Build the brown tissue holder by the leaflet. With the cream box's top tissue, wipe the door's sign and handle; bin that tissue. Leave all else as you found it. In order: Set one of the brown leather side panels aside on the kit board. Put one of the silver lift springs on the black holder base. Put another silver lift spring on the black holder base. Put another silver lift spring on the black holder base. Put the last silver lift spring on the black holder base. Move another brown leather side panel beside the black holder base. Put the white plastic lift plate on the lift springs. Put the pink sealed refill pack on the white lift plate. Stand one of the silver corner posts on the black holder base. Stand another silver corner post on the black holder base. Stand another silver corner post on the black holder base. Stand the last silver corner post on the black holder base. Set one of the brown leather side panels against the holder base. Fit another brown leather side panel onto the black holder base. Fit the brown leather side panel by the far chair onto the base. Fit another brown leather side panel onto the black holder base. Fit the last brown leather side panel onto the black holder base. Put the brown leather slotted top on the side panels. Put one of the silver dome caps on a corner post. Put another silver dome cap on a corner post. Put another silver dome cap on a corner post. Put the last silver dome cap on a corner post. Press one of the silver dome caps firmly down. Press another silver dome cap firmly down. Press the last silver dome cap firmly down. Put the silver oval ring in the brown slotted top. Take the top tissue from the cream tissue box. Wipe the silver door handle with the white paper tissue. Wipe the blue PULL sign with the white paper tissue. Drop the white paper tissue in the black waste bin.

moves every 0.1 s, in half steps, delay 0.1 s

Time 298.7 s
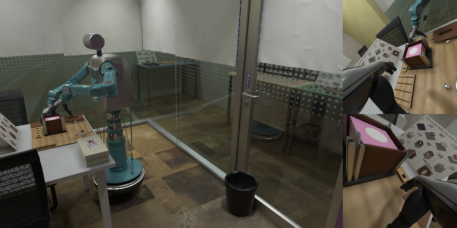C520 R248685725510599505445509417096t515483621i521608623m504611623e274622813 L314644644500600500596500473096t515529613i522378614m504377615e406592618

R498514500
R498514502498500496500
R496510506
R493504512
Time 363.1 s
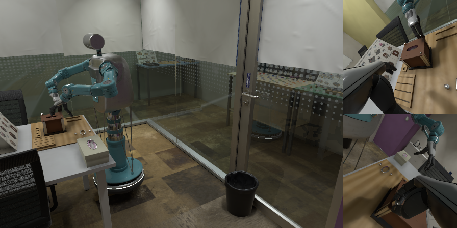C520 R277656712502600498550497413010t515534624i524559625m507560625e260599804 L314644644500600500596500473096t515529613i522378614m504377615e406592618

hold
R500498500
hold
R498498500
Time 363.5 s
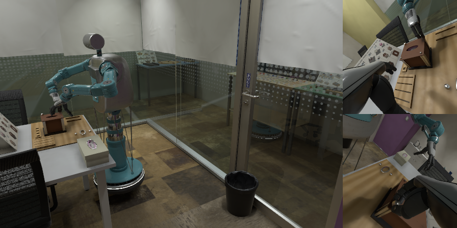C520 R277656712502600498550497413011t515534624i524559625m507560625e260599804 L314644644500600500596500473096t515529613i522378614m504377615e406592618

Rt501508498
R500502498
R500506500
R500508500t501509497m499497499
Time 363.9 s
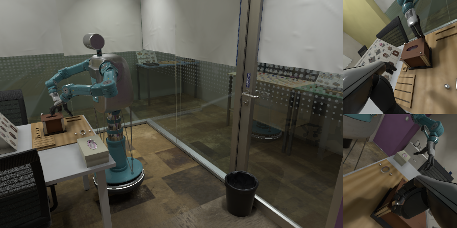C520 R277656712502600498550497413011t515534624i524559625m507560625e260599803 L314644644500600500596500473096t515529613i522378614m504377615e406592618

R500506500
hold
hold
Ri499494498
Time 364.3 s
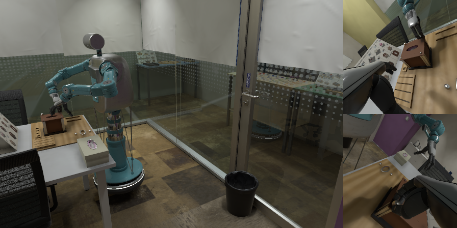C520 R277657712502600498550497413010t515535624i524559625m506560625e260600803 L314644644500600500596500473096t515529613i522378614m504377615e406592618

Rt501509498m500496499
Rt501507498i499495499m500497499
Rt500502500i500499500m500499500
Rt500499500i500501500m500501500
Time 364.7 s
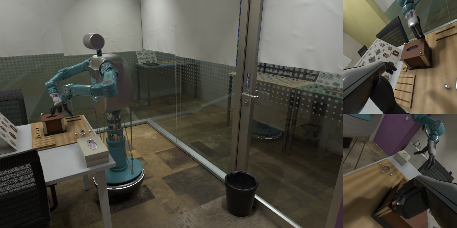C520 R277657712502600498550497413010t515534624i524559626m506560625e260600803 L314644644500600500596500473096t515529613i522378614m504377615e406592618

Rt500499500i500501500m500502500
Rt500498500i500502500m500502500
Rt500498500i500503500m500503500
Rt500494500i500507500m500506500
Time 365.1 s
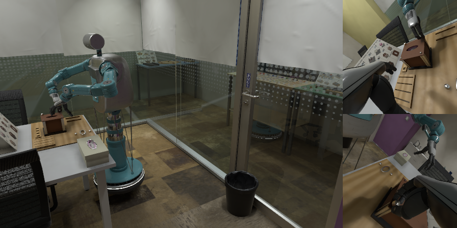C520 R277657712502600498550497413014t514532624i524561626m506562625e260600803 L314644644500600500596500473096t515529613i522378614m504377615e406592618

Rt501493500i499507500m500506500
hold
Ri500503500
hold
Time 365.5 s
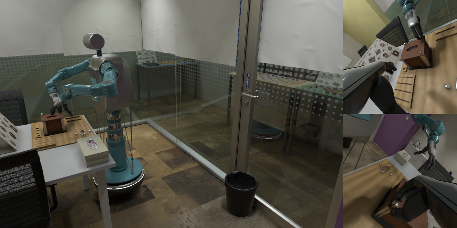C520 R277657712502600498550497413027t515526625i524568626m506568625e260600803 L314644644500600500596500473096t515529613i522378614m504377615e406592618

Rt500499500
hold
Rm501501500
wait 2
R500474500 L503504512500510500500
R496450506500502500500 L507512526500522500500
R482450531500516500500 L512544541500536500500
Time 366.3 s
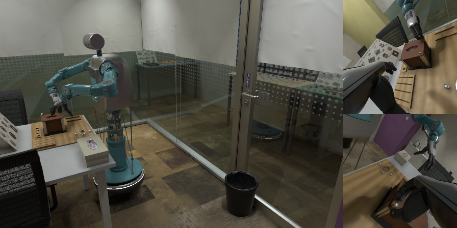C520 R277655712502600498550497413030t515525624i524569626m507570625e260599803 L314645645500600500595500470096t515529613i522378614m504377615e406592618

R465468560502534500500 L517576553500546500500
R454482579502544500500 L517592559500552500500
R449488585502548500500e525470599 L517594559500554500500
R449490587502550500500 L517592559498554500500
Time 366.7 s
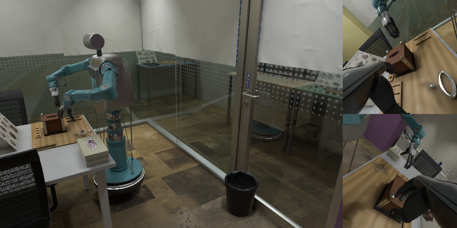C520 R270648723501600498531498405030t515525624i524569626m507570625e261594817 L317658655500600500581500442096t515529613i522378614m504377615e403598619

R449490589502550500500 L517588557498550500500
R449492587502548500500 L515576545500540500500
R450492581502546502500 L510560532500528500500
R460494568502538500500 L505534516500514500500
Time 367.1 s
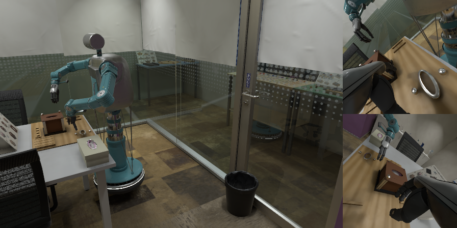C520 R259645742500600499495499400030t515525624i524569626m507570625e270588837 L321677667500600500556500417096t515529613i522378614m504377615e396609622

R471494552502528500500
R484496529502516500500
L500500500500500500500
hold
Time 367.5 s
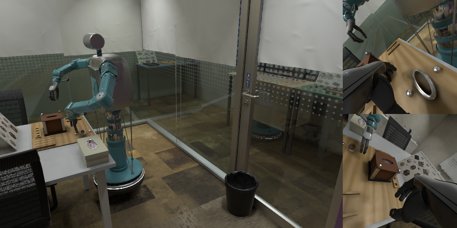C520 R253644753500600500473500404030t515525624i524569626m507570625e276585845 L321681669500600500551500414096t515529613i522378614m504377615e395612623

hold
R500500500
hold
Lt500498502i500502502m500501501
Lt500494505i501507506m501505504
Lt501489507i502511508m502510507
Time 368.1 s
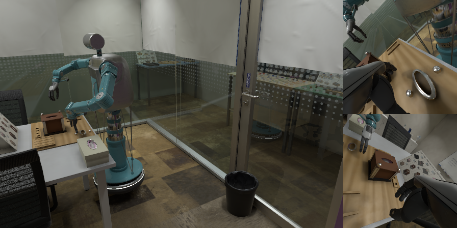C520 R253644753500600500473500404030t515525624i524569626m507570625e276585845 L321681669500600500551500414096t515528614i522379615m504378615e395612623

Lt498486508i502512508m502514509
Lt501489506i501511506m502512507
hold
Lt501497501
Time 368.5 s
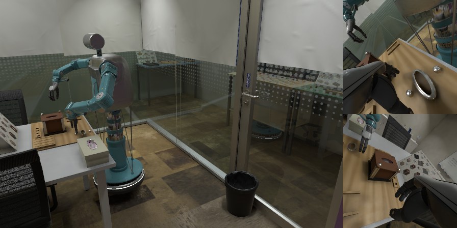C520 R253644753500600500473500404030t515525624i524569626m507570625e276585845 L321681669500600500551500414096t515515622i524391623m506391624e395612623

hold
Lt499497501i500503501m500503500
Lt499492502i500508501m500508500
Lt499487501i500511500m500511500
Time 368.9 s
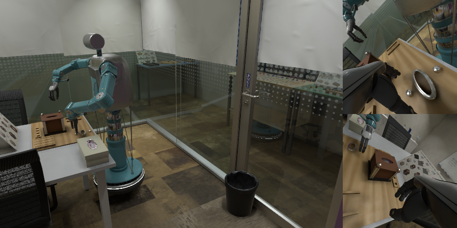C520 R253644753500600500473500404030t515525624i524569626m507570625e276585845 L321681669500600500551500414096t516511623i523398625m507395625e395612623

Lt500486501m500511500
Lt500490500i501504498m500512500
Lt500490500i501506499m500512500
Lt500489500i500511500m500512500
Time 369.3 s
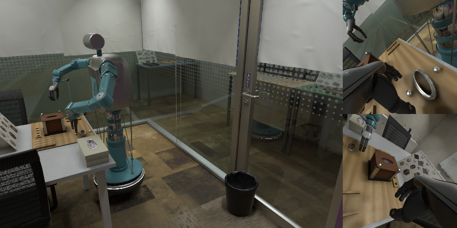C520 R253644753500600500473500404030t515525624i524569626m507570625e276585845 L321681669500600500551500414074t515497625i523408625m507408626e395612623

Lt500490500i500512500m500512500
Lt500491500i500512500m500512500
Lt500491500i500512500m500513500
Lt500491500i500512500m500506500
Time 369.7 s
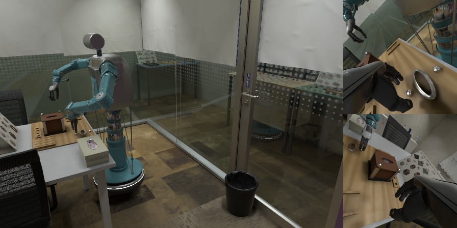C520 R253644753500600500473500404030t515525624i524569626m507570625e276585845 L321681669500600500551500414045t515484625i524423625m506425626e395612623

Lt500491500i500505500m500506500
Lt500496500i500504500
Lt500499500i500501500m500501500
Lt500495499i500504500m500503499
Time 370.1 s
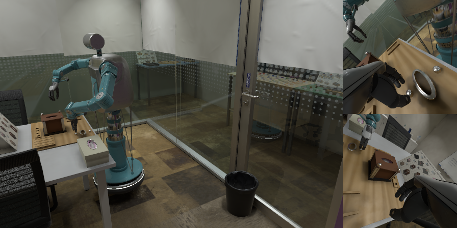C520 R253644753500600500473500404030t515525624i524569626m507570625e276585845 L321681669500600500551500414028t515476625i524432626m506433626e395612623

Lt500498500i500501500m500501500
Lt500498500
hold
hold
hold
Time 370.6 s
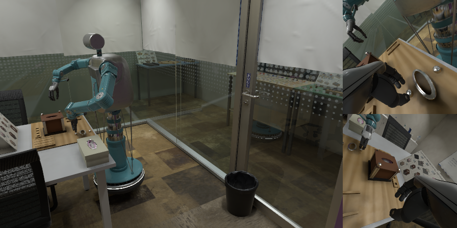C520 R253644753500600500473500404030t515525624i524569626m507570625e276585845 L321681669500600500551500414025t515473625i524433626m506433626e395612623

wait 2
L500502500
L498518500
L498534500
L500536500
L502530500
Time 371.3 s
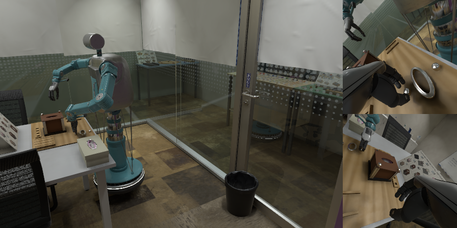C520 R253644753500600500473500404030t515525624i524569626m507570625e276585845 L321687669500600500551500414025t515473625i524433626m506433626e394614625

L500516500
hold
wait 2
Lt500494500i500506500m500506500
hold
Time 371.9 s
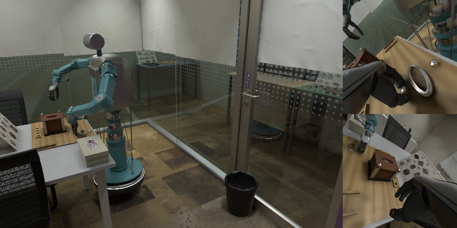C520 R253644753500600500473500404030t515525624i524569626m507570625e276585845 L321689669500600500551500414025t515473625i524433626m506433626e393615625

Lt500494500i500506500m500506500
Lt500494500i500506500m500506500
Lt500499500i500506500m500506500
Lt500497499i500502499m500502499
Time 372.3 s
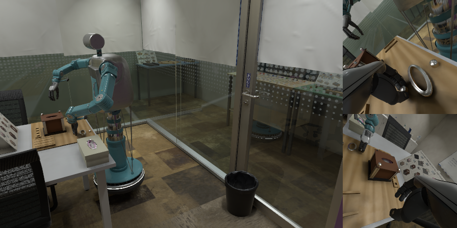C520 R253644753500600500473500404030t515525624i524569626m507570625e276585845 L321688669500600500551500414013t515468625i524439626m507440626e393615625

Lt501492497i499503498m500502498
Lt501487496i499503498m500503497
Lt501487496i499505498
Lt501489497m499505498
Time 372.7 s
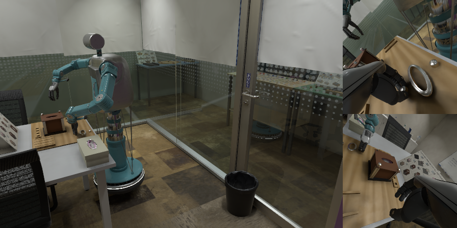C520 R253644753500600500473500404030t515525624i524569626m507570625e276585845 L321689669500600500551500414010t515466624i524440625m507441625e393615625

hold
hold
L500472500
L500442500
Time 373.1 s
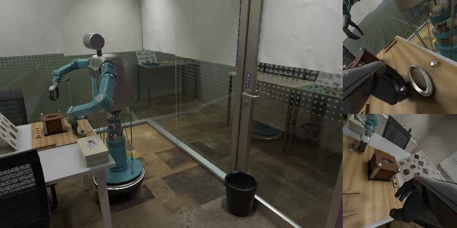C520 R253644753500600500473500404030t515525624i524569626m507570625e276585845 L321689669500600500551500414010t515466624i524440625m506441625e393615625

L498420500e505462480
L496416500e501460480
L480416499
L458422500
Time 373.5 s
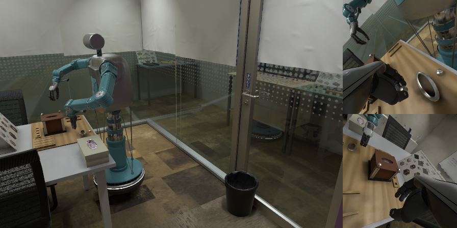C520 R253644753500600500473500404030t515525624i524569626m507570625e276585845 L321674669500600500551500414010t515466624i524440625m506441625e395608622

L428440500
L406458499
L396470500
L394472500
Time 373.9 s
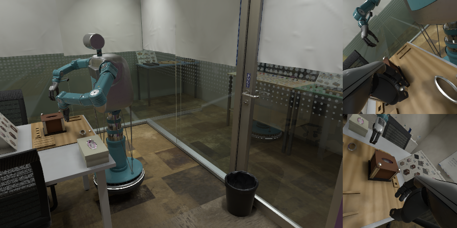C520 R253644753500600500473500404030t515525624i524569626m507570625e276585845 L307660669500600500551500414010t515466624i524440625m506441625e383607622

L394474500
L394474500
L394476500
L400476500
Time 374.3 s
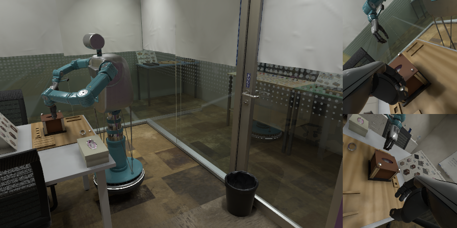C520 R253644753500600500473500404030t515525624i524569626m507570625e276585845 L282654668500600500550500414010t515466624i524440625m506441625e357607630

L420486498
L442496499
L468502500
hold
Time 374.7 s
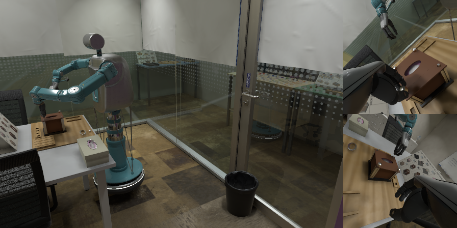C520 R253644753500600500473500404030t515525624i524569626m507570625e276585845 L266652669501600500550500414010t515466624i524440625m506441625e345605637

hold
hold
L502510496500502502500
L504518496e506502498
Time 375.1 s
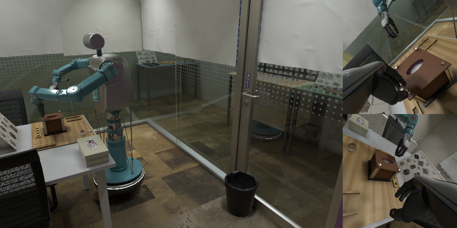C520 R253644753500600500473500404030t515525624i524569626m507570625e276585845 L266652668500600500551500414010t515466624i524440625m506441625e345605637

L502520496502500502500
L500514498
L500510500
hold
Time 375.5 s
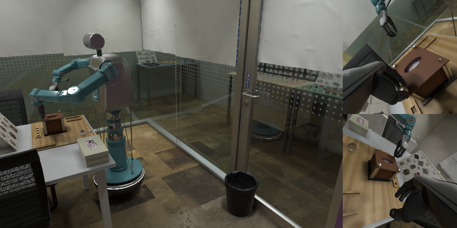C520 R253644753500600500473500404030t515525624i524569626m507570625e276585845 L266656668499600501550501413010t515466624i524440625m506441625e346606637

L500504502
L500506500
L500508500t500490497i498506498
L500506500
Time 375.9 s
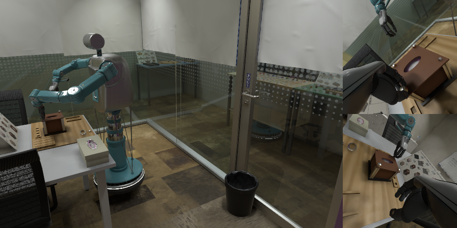C520 R253644753500600500473500404030t515525624i524569626m507570625e276585845 L266657668499600501550501413010t515466624i524440625m506441625e346607637

hold
hold
hold
Lt500495499i499503499m500502499
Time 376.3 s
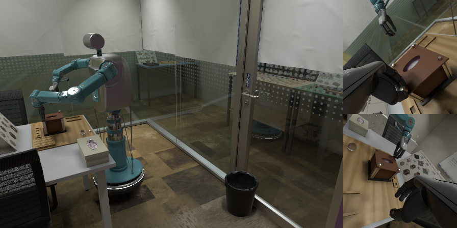C520 R253644753500600500473500404030t515525624i524569626m507570625e276585845 L266657668499600501550501413010t515466624i524440625m506441625e346607638

L500500500t501500500i500501500m500501500
Lt500501500i500499500m500499500
Lt500501500i500498500m500498500
Lt500502500i500497500m500497500
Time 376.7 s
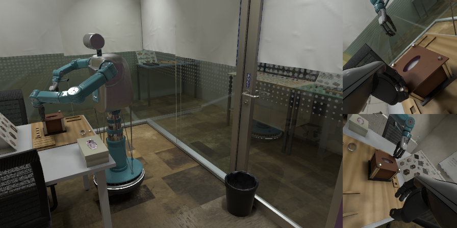C520 R253644753500600500473500404030t515525624i524569626m507570625e276585845 L266657668499600501550501413013t515468625i524439626m506441626e346607638

Lt500502500i500497500m500497500
Lt500508500i500492500m500491500
Li500494500
hold
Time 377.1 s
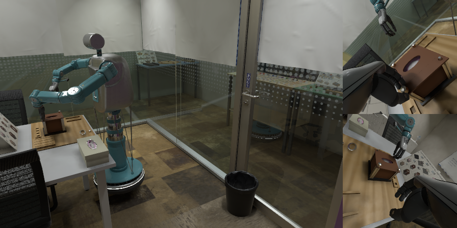C520 R253644753500600500473500404030t515525624i524569626m507570625e276585845 L266657668499600501550501413027t515474625i524432626m506432625e346607638

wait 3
Lm501500500
hold
hold
L500472500t500497500i500502500m500501500
L508448498t500493498i500504499m500503499
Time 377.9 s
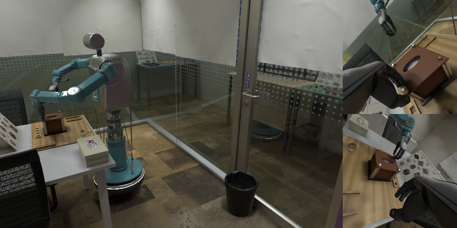C520 R253644753500600500473500404030t515525624i524569626m507570625e276585845 L266657668499600501550501413030t515476625i524431626m507430625e346606637

L539466488500502500500t500497500i500502500m500501500
L577504476500504500500m500502500
L597530471500506500500
L603536476500508498500t500501500
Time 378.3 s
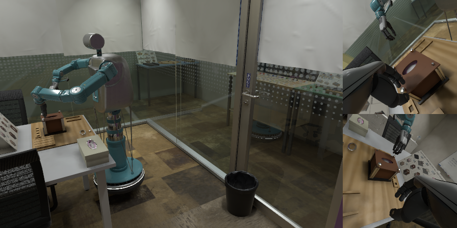C520 R253644753500600500473500404030t515525624i524569626m507570625e276585845 L274652665498600500549501413024t515472624i524433625m507432625e354606632

L604540490500508498500e590508465
L602542504500506498500
L601542518500506498500
L598540531500508498500
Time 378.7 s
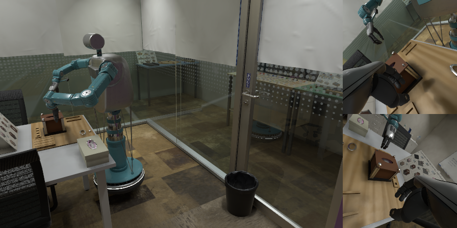C520 R253644753500600500473500404030t515525624i524569626m507570625e276585845 L296660663499600500545500411025t515473624i524433626m507433625e373608624

L596540537500508498500
L596540541502506498500
L596540541502506500500
L596540541500506500500
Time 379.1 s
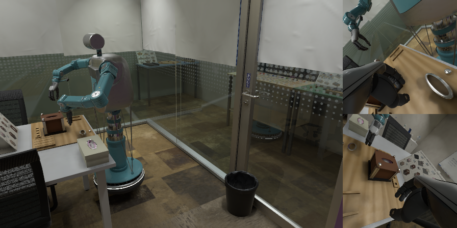C520 R253644753500600500473500404030t515525624i524569626m507570625e276585845 L319670671499600500540500408025t515473624i524433626m507433625e393609622

L594540539500506498500
L588538537500506498500
L572536530500506500500
L551532521
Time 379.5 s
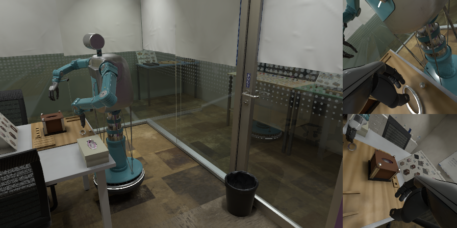C520 R253644753500600500473500404030t515525624i524569626m507570625e276585845 L336677679500600499536500407025t515473624i524433626m507433625e402608623

L529520512
L508506506502502498500
L500500500
hold
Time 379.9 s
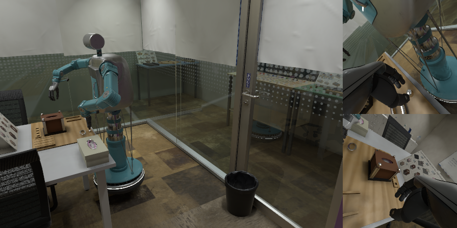C520 R253644753500600500473500404030t515525624i524569626m507570625e276585845 L343681682500600500534500406025t515473624i524433626m507433625e406608623

hold
hold
L500504500
L500518500
L500534500
